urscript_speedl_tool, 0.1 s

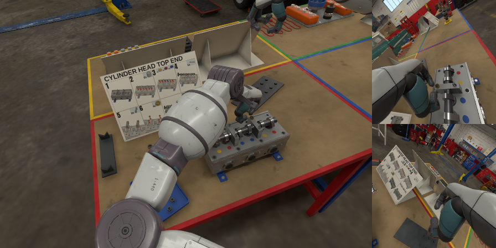R 258 389 805, 1 100 0, -74 1 67, 13, tips 24 35 134, 26 82 135, 9 55 92. L 175 601 571, 0 100 0, -71 0 -71, 7, tips 24 -39 133, 26 -78 135, 8 -54 92. Base. Camera 752, -7 73 68, 100 9 0

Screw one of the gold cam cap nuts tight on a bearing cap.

speedl(in_tool([0.000, 0.000, 0.000, 0.00, 0.00, 0.00]), a=5) # right
rq_move(226) # right
set_thumb([0.000, 0.000, 0.000]) # right
set_index([0.000, 0.000, 0.000]) # right
set_middle([0.000, 0.000, 0.000]) # right
speedl(in_tool([0.053, 0.037, 0.001, 0.01, 0.02, 0.18]), a=5) # left
rq_move(240) # left
set_thumb([0.000, 0.000, 0.000]) # left
set_index([0.000, 0.000, 0.000]) # left
set_middle([0.000, 0.000, 0.000]) # left
set_base([0.000, 0.000, 0.00])
